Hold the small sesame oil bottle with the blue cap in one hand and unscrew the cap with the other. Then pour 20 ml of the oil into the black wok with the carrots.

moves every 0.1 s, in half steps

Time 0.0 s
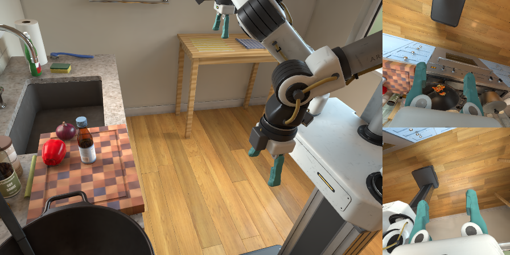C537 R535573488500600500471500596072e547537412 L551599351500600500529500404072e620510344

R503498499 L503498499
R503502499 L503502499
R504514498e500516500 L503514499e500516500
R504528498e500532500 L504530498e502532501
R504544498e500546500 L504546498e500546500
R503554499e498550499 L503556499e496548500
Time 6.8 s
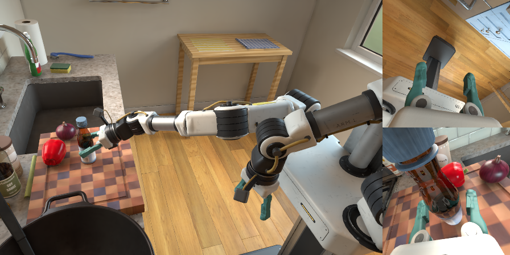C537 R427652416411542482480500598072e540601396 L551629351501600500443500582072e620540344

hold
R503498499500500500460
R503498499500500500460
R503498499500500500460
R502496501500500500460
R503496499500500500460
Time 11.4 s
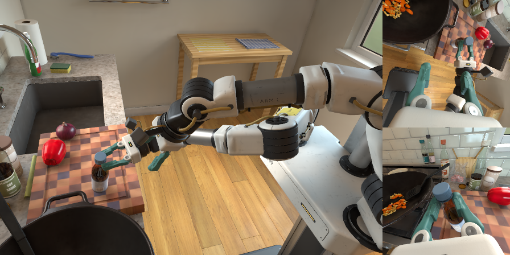C537 R453632381414519452449482584022e564594372 L488607364452586516465464586058e591549347

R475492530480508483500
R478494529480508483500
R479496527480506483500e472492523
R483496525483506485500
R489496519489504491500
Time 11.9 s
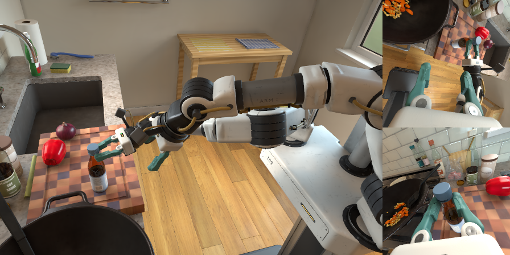C537 R448632388415524453453502588021e557591378 L488607364452586516465464586058e591549347

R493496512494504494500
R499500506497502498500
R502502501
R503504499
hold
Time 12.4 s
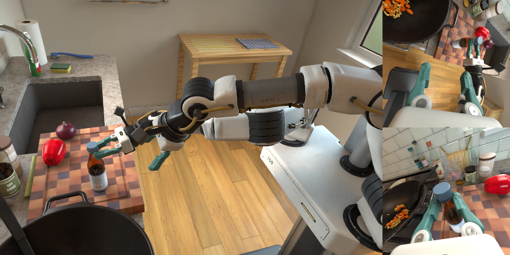C537 R447632389414523454454505589021e556590379 L489607364452586516465464586058e591549347

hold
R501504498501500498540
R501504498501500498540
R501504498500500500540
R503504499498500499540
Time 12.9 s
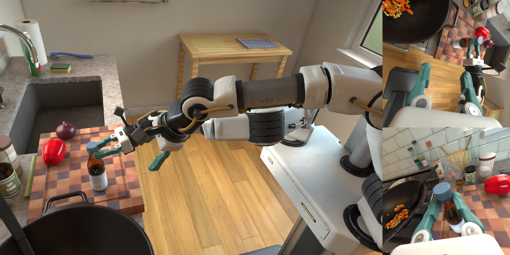C537 R447632389414523454454505589023e556590379 L489607364452586516465464586058e591549347

R503504499499498497540
R502500501500498500540
R502496501500500500516
hold
hold
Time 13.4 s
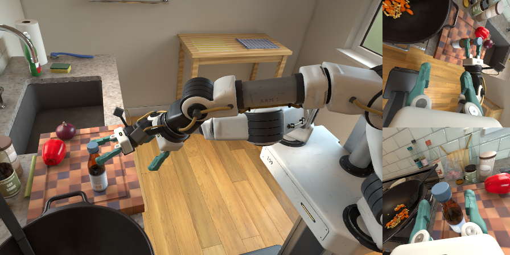C537 R447633389415524454454505588072e556590379 L488607364452586516465464586058e591549347

R503498499
R503500499
R503506499503500499500
R501516498504500498500
R497532498507500492500
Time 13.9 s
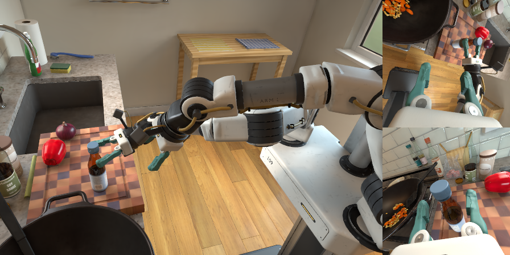C537 R446635388415526454454504589072e556591379 L488607364452586516465464586058e591549347

R493546496509500489500
R491556495513502487500
R492558493513502487500e489528503
R493554496512502488500e489530503
R495546497509500489500e491526504
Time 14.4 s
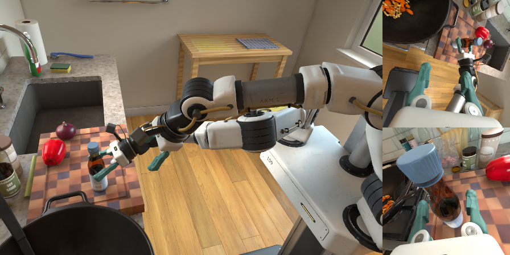C537 R444648387418538458455501589072e553596380 L488607364452586516465464586058e591549347

R498532499507500492500
R501522498506500494500
R501508498
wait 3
R502498501500500500460
R502498501500500500460
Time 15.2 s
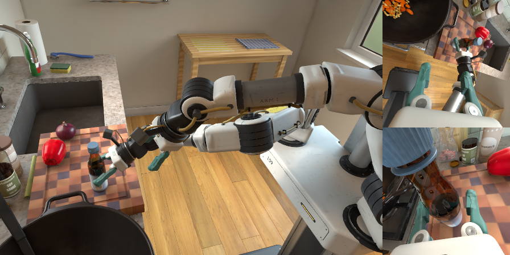C537 R443652387419542459455500589072e552599380 L488607364452586516465464586058e591549347

R503498499500500500460
hold
hold
R502498501500500500460
R502498501500500500490
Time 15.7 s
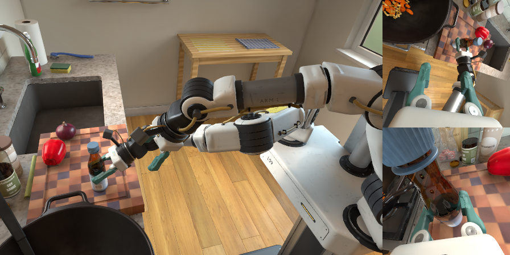C537 R443652387419543459455500589046e552599380 L488607364452586516465464586058e591549347

R502498501500500500490
R502498501499500502490
hold
hold
hold
